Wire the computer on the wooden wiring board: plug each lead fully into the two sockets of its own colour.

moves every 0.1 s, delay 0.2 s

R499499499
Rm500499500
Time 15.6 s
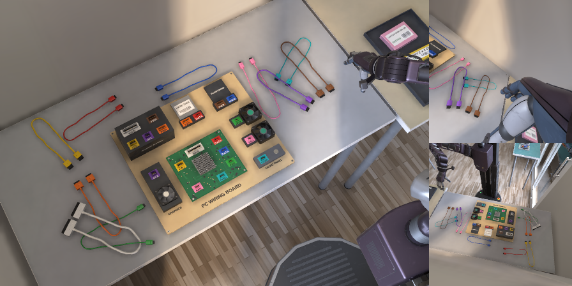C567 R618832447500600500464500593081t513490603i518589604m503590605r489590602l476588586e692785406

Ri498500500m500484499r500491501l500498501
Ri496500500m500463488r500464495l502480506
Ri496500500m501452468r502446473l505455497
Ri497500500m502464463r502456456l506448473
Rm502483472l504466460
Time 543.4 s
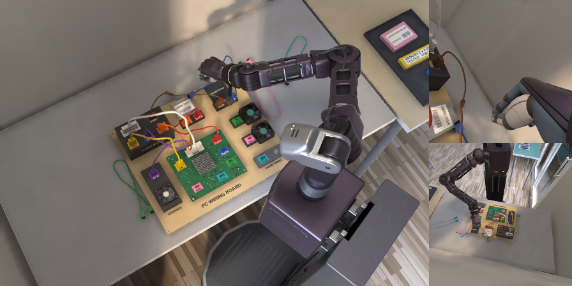C567 R507859459472593522419464547000t511532604i515541605m505537559r492534552l482533547e604812444

hold
hold
Rr500500499
hold
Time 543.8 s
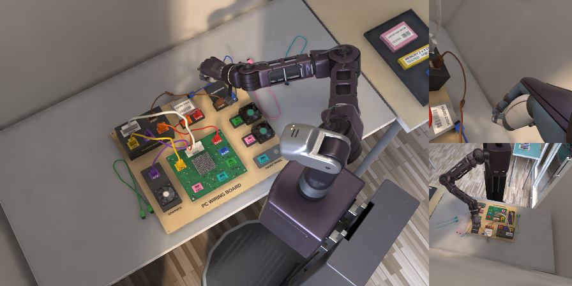C567 R507859459472593522419464547000t510533604i515541605m505537560r492534554l482533548e604812444

hold
hold
hold
hold
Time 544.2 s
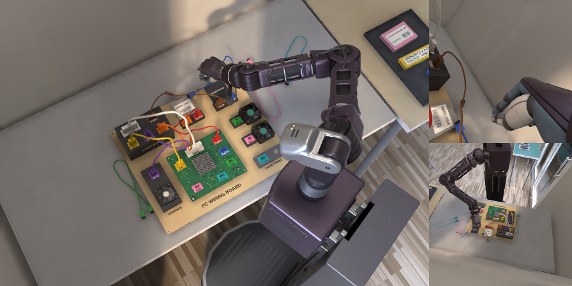C567 R507859459472593522419464547000t510533604i515541605m505537560r492534553l482533548e604812444

hold
hold
hold
Rt501503499
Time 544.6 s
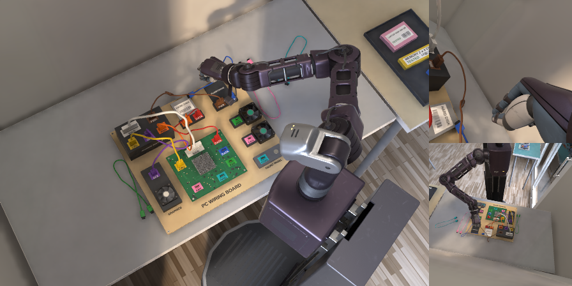C567 R507859459472593522419464547000t510533604i515541605m505537560r492534553l482533548e604812444

hold
hold
hold
hold
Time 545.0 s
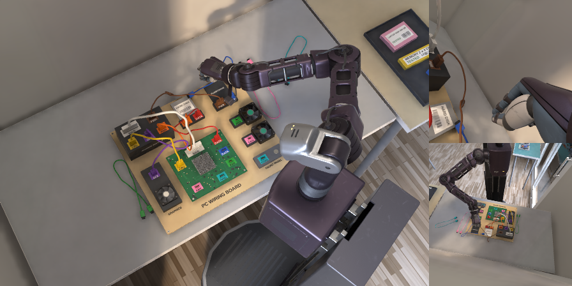C567 R507859459472593522419464547000t510532604i515541605m505537560r492534553l482533548e604812444

Rm500500499
hold
hold
hold
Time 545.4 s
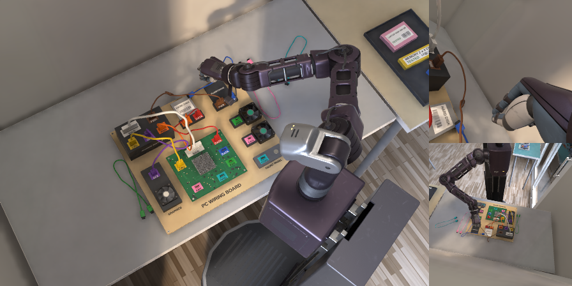C567 R507859459472593522419464547000t510532604i515541605m505537560r492534553l482533548e604812444

hold
hold
hold
hold
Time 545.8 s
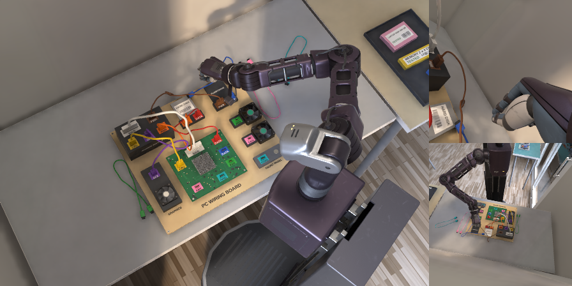C567 R507859459472593522419464547000t510532604i515541605m505537559r492534553l482533548e604812444

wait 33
Ri501501500
hold
hold
hold
hold
hold
hold
Rl500500499
hold
hold
hold
hold
hold
hold
hold
hold
hold
hold
hold
hold
hold
Ri499501500
hold
hold
hold
hold
hold
hold
hold
hold
hold
hold
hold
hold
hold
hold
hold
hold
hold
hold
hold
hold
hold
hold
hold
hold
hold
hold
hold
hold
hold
Ri501501500
hold
hold
Ri500502500
Ri500502500
Ri500502500
Ri500501500
Rt501503499
hold
hold
Ri500501500
hold
Ri500501500r500500499
Ri500501500m500500499
Ri500501500
Ri500501500
Ri500501500
Ri500501500
Ri500501500
Ri500501500
Ri500501500
Ri500501500
Ri500501500
Ri500501500
Ri500501500
Ri500501500
hold
Ri500501500
hold
Ri500501500
hold
Ri500501500
hold
Ri500501500
hold
Ri500501500
hold
Ri500501500
hold
Ri500501500
hold
Ri500501500
hold
Ri500501500
hold
Ri500501500
hold
Rt502504499i500501500
hold
Rt501504499
hold
Rt501503499
hold
hold
Ri500501500
Ri500501500
hold
Ri500501500
hold
Ri500501500
hold
Ri500501500
hold
Ri500501500
hold
Ri500501500
hold
Ri500501500
hold
Ri500501500
hold
Ri500501500
hold
Ri500501500
hold
Ri500501500
hold
Ri500501500
hold
Ri500501500
hold
Ri500501500
hold
Ri500501500
hold
Ri500501500
hold
Ri500501500
hold
Ri500501500
hold
Ri500501500
hold
Ri500501500
hold
Ri500501500
hold
Ri500501500
hold
Ri500501500
hold
Ri500501500
hold
Ri500501500
hold
Ri500501500
hold
Ri500501500
hold
Ri500501500
hold
Ri500501500
hold
Ri500501500
hold
Ri500501500
hold
Ri500501500
hold
Ri500501500
hold
Ri500501500
hold
Ri500501500
hold
Ri500501500
hold
Ri500501500
hold
Ri500501500
hold
Ri500501500
hold
Ri500501500
hold
Ri500501500
hold
Ri500501500
hold
Ri500501500
hold
Ri500501500
hold
Ri500501500
hold
Ri500501500
hold
Ri500501500
hold
Ri500501500
hold
Ri500501500
hold
Ri500501500
hold
Ri500501500
hold
Ri500501500
hold
Ri500501500
hold
Ri500501500
hold
Ri500501500
hold
Ri500501500
hold
Ri500501500
hold
Ri500501500
hold
Ri500501500
hold
Ri500501500
hold
Ri500501500
hold
Ri500501500
hold
Ri500501500
hold
Ri500501500
hold
Ri500501500
hold
Ri500501500
hold
Ri500501500
hold
Ri500501500
hold
Ri500501500
hold
Ri500501500
hold
Ri500501500
hold
Ri500501500
hold
Ri500501500
hold
Ri500501500
hold
Ri500501500
hold
Ri500501500
hold
Ri500501500
hold
Ri500501500
hold
Ri500501500
hold
Ri500501500
hold
Ri500501500
hold
Ri500501500
hold
Ri500501500
hold
Ri500501500
hold
Ri500501500
hold
Ri500501500
hold
Ri500501500
hold
Ri500501500
hold
R498503502498501501500t501500499i500503500
R495509507494501503500t501492500i500511502m500500502r500500502l501500501
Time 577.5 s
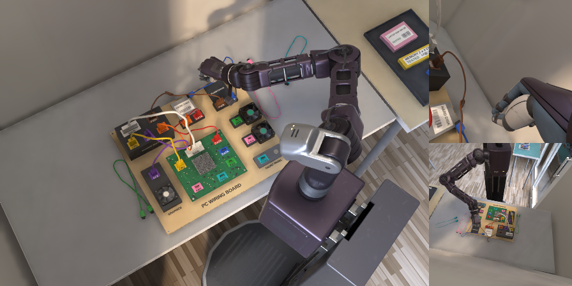C567 R507859459472593522419464547000t510533604i516540605m505537558r492534552l482533547e604812444

R494511509492502505500t501486500i499520502m500500504
R495508508491502506500t501486500i498522501
R497506506491502506500t500491500i498513499r500500502l500500501
R498506505491503506500t500497500l500500502
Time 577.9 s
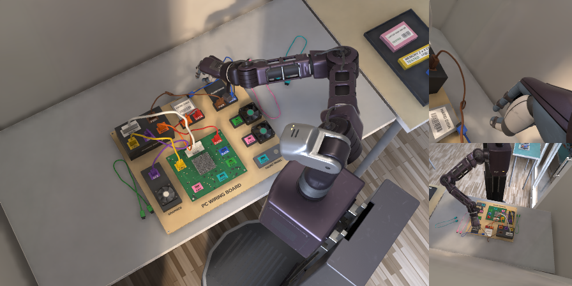C567 R505862462466593514423465553012t511521604i516555607m505536561r492534553l482533548e603813443

R498506504491503505500i498500499
R498505503491502505500t501501501r500500501
R498505503491502505500
R498506503491502506500i500499500
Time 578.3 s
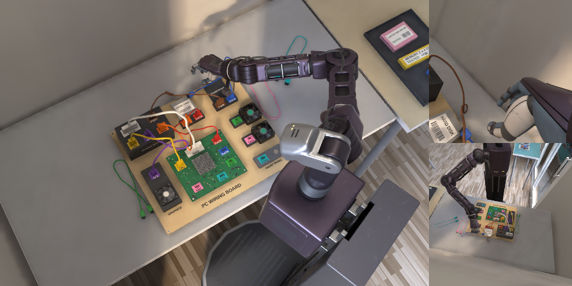C567 R504865464460591502427466560017t512518604i513560605m505537562r492534555l482533550e603815443

R498506503490502506500i500499500
R498506502490502505500t500501500
R498506502491503505500
R498507502491503506500
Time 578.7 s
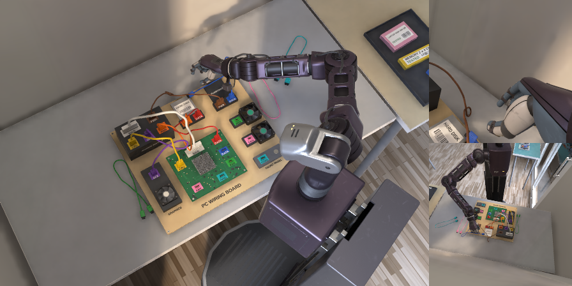C567 R503867465452587491432470567016t512519605i513559605m505537562r492534555l482533550e602816442

R499508502491502506500
R499508502491502505500
R498509502491502505500
R497509501491502505500
